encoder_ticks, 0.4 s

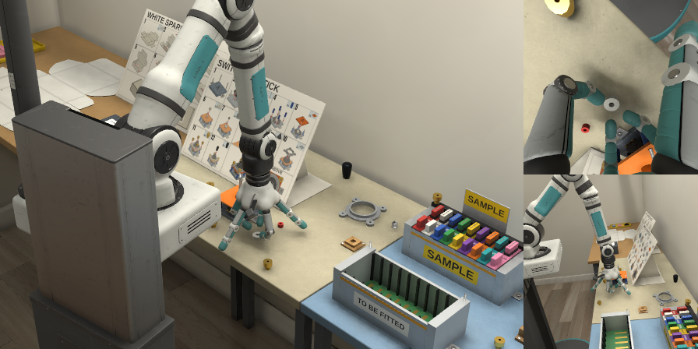R joints 2 39 132 -1 9 -63, 416 -15 817, 0 0 -100, 47 88 0, 37, tips 0 -27 132, 112 -36 131, 15 22 133, -15 22 133, -108 -35 134. Torso joints 746. Base. Camera -980 -1042 2034, 69 50 -52, 59 -81 0
2075,2494,3547,2039,2150,1327,37,0,-27,132,112,-36,131,15,22,133,-15,22,133,-108,-35,134,746,0,0,2048

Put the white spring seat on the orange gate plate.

2073,2532,3533,2026,2129,1342,37,0,-26,133,113,-36,130,15,21,132,-15,21,132,-111,-36,131,746,0,0,2048
